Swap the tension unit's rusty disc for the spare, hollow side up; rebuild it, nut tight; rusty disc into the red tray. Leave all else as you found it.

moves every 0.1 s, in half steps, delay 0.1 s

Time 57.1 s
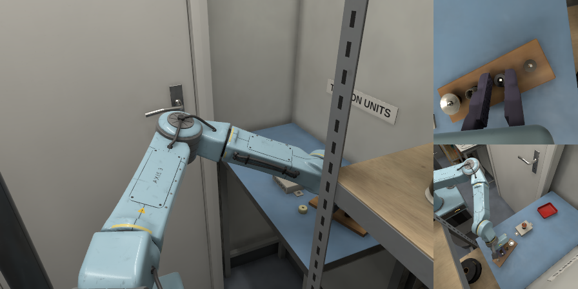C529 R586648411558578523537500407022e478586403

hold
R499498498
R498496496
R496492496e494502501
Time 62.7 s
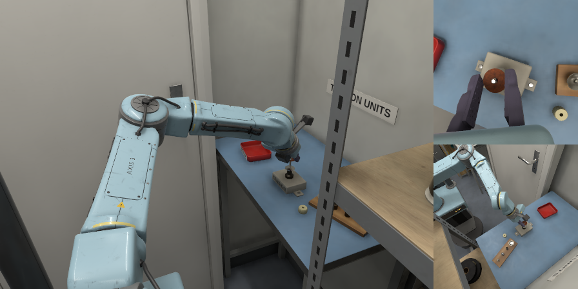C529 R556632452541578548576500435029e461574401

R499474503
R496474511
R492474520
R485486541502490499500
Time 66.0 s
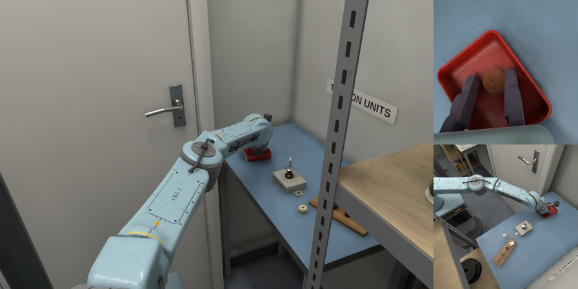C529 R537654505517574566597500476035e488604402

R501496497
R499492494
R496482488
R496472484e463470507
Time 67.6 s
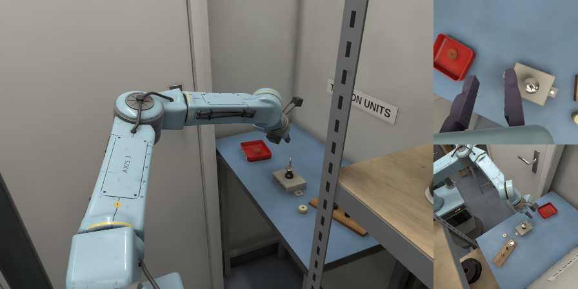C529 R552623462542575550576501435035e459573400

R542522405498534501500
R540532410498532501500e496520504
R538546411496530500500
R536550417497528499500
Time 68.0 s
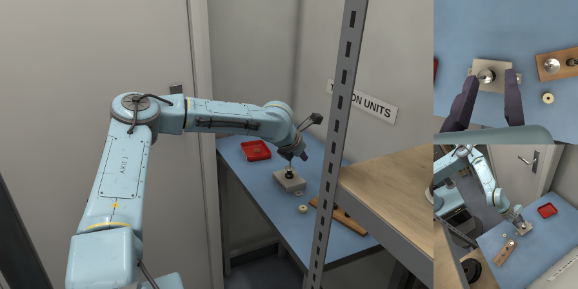C529 R561628442552577537557501418035e457573400

R533550423498528501500
R530548427498526501500
R522536446498518501500e510530506
R514524466498512501500
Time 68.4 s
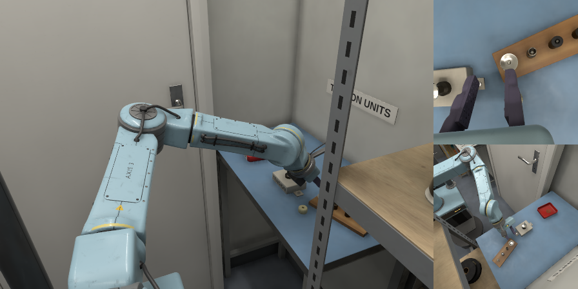C529 R568639425558577526540500409035e459580402

R507512483
R502504495500502500500
hold
hold
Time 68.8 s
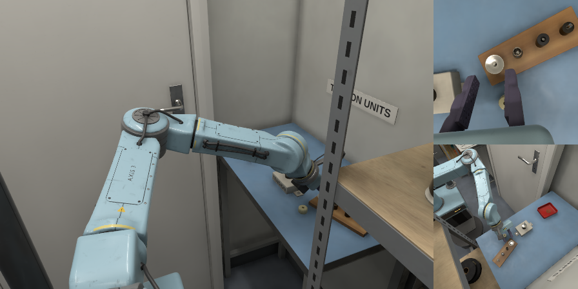C529 R569641422559578523537500407035e460583403

R504508504
R510518506
R513526509
R515526508
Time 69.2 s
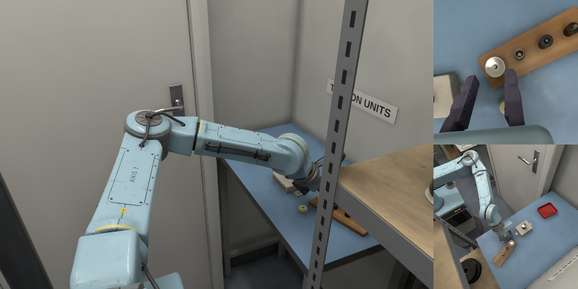C529 R571644423559578523537500407035e461584403

R513522507
R510516506
R509514504
R509512504
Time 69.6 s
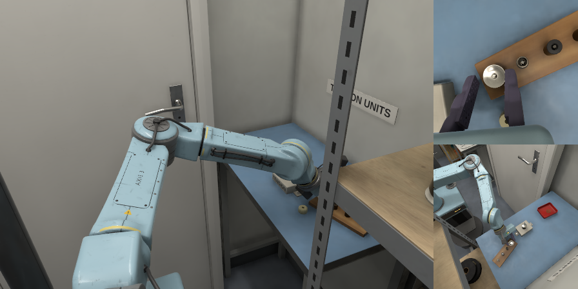C529 R573648425559578523537500407035e464588403

R504506504
hold
hold
R500500500500500500465
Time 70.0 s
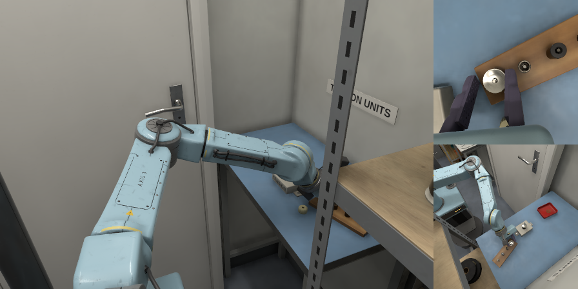C529 R574649425559578523537500407035e466589404

hold
hold
hold
hold
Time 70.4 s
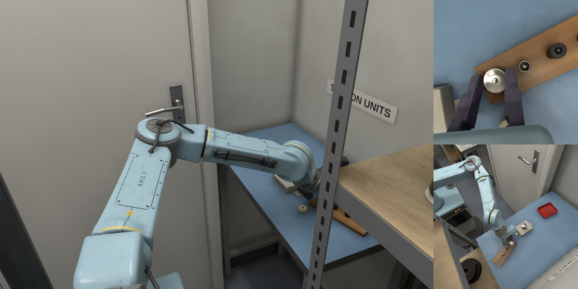C529 R574649425559578523537500407028e466589404

hold
hold
hold
R500484500
R500468500
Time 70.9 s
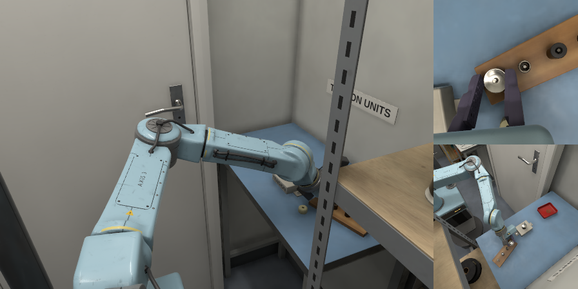C529 R574649425559578523537500407028e466589404

R498462501e492478497
R496464504
R488458515500492500500
R477452525500484500500
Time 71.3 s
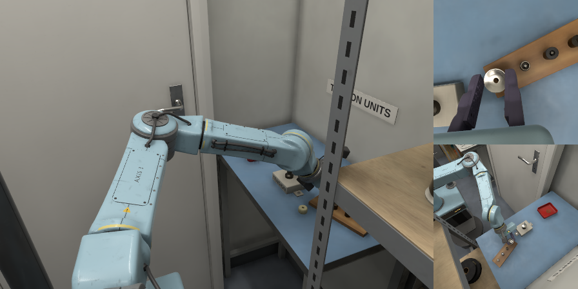C529 R573641426558578523537500407028e465585403

R466450535500476500500
R458450546500468500500
R454458550500466500500e481460489
R451470554500466500500e479470490
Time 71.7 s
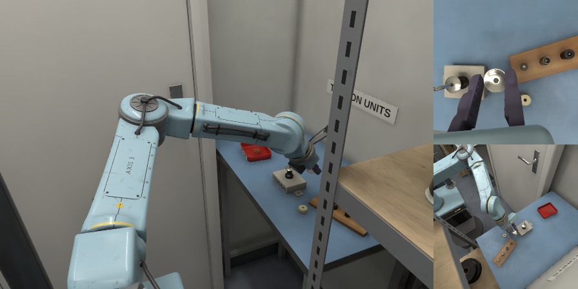C529 R566630434553578535555500417028e461574401

R449482555500468500500e483478493
R450490552501472502500e486482494
R461496542501478502500e489490496
R475500526500484500500
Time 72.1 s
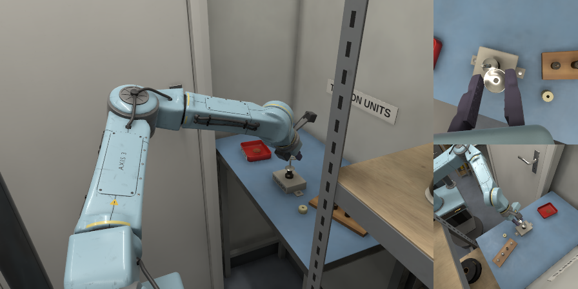C529 R555627446543578546573500431028e457569399

R488502513
hold
hold
hold
R509502509
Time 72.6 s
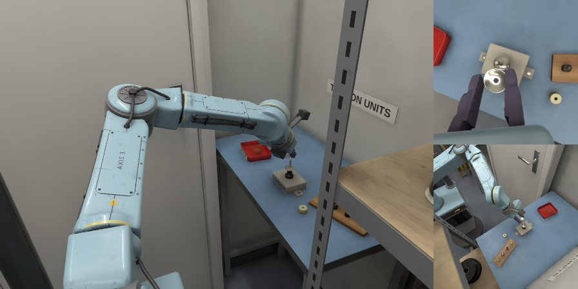C529 R552627448541578548576500435028e456568399

R516504519
R519506520
R514506515
R509510509
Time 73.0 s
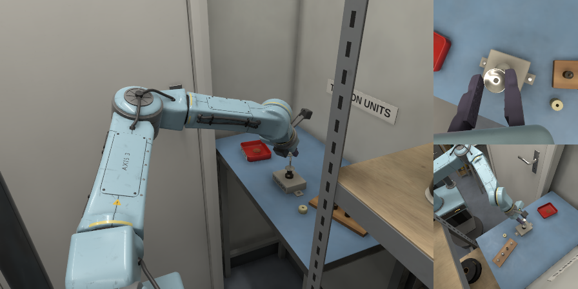C529 R555628451541578547576500435028e459570400

R504512504
R501512502
R500514500
R500520500
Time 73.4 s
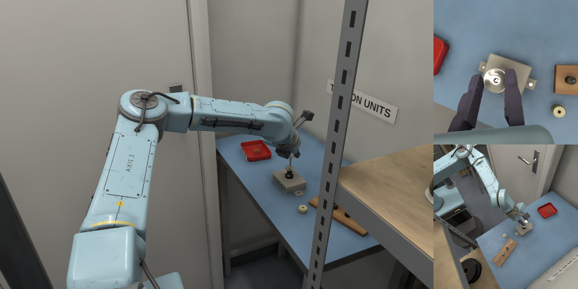C529 R556630453541578548576500435028e461572400

R500526500
R500528500
R499528498
R500526500
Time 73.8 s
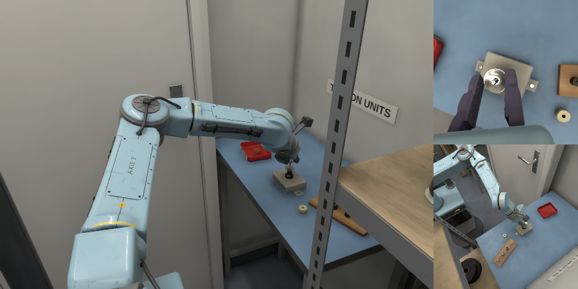C529 R556635453541578548576500435028e461575401

R500522500e500520504
R500512500
R500504500
hold
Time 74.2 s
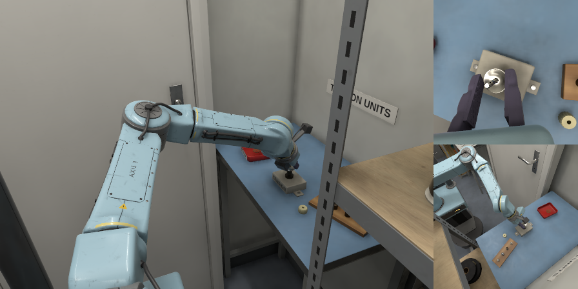C529 R556639453541578548576500435028e461579402

hold
R500500500500500500510
R502500499500500500507
hold
hold
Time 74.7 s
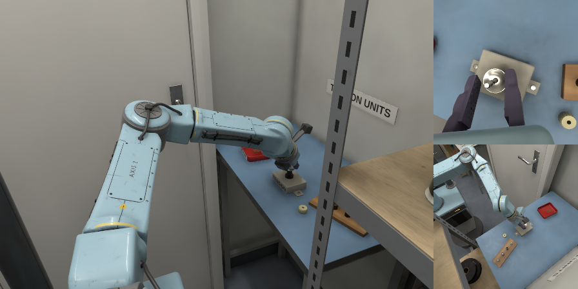C529 R556640453541578548576500435036e461579402

R499498498
R497494495
R495486494
R493478490
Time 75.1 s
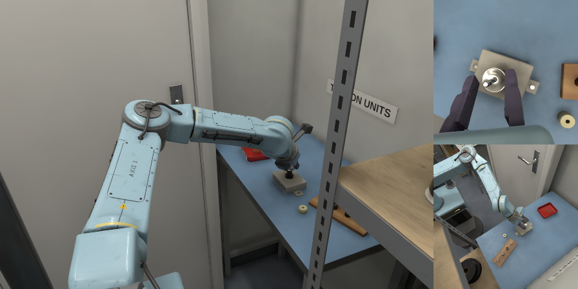C529 R556639452541578548576500435035e461578402

R494470479500502500488
R498460465500506500500
R514464448500514500500e491472491
R536482430500524500500e505490497
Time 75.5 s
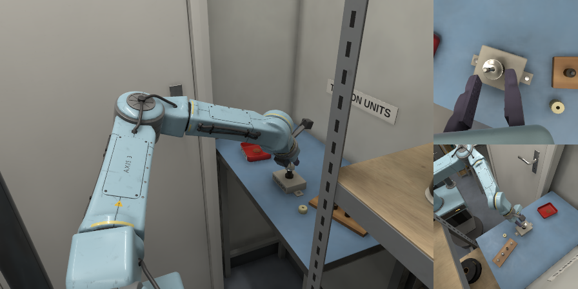C529 R555632447542578547575500433026e458572400

R553500419500530500500e519502502
R560508414500532500500e522510504
R556518416500532500500e528518506
R555526418500530500500e530522507
